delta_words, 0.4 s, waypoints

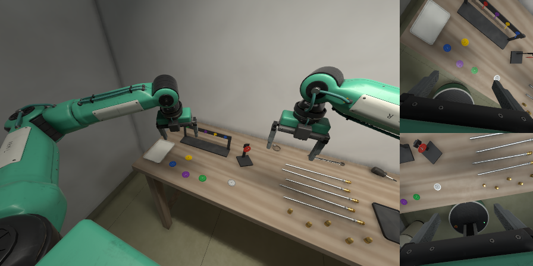R 280 348 355, 0 100 0, 91 0 -42, 110. L -74 385 477, 11 96 25, 99 -11 0, 110. Camera 650, 0 62 79, 100 0 0

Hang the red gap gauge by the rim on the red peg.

R right 21 near 18 tipaway 0 L right 27 down 7 away 4 tipaway 0
